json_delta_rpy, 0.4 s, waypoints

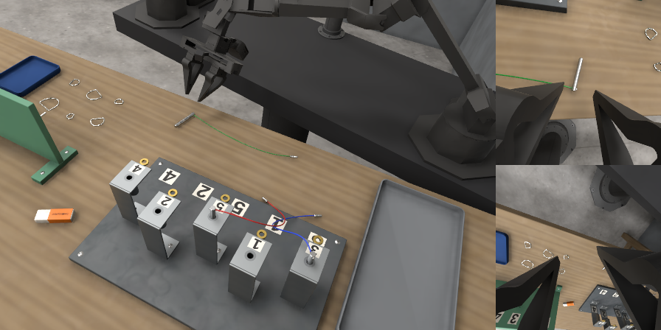R 329 -262 1052, 11 11 -99, -72 69 -1, 46. L 376 -60 905, 55 -3 -83, -5 -100 0, 36. Camera 833 384 1408, -55 -34 -76, -59 80 6

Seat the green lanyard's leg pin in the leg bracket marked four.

{"right": {"position": {"x": 0.2, "y": 0.2, "z": 0.1}, "rotation": {"roll": 0.0, "pitch": -0.1, "yaw": 0.0}}, "left": {"position": {"x": 4.6, "y": -1.0, "z": -10.3}, "rotation": {"roll": -0.2, "pitch": -0.2, "yaw": -0.1}, "grip": 0.30}}
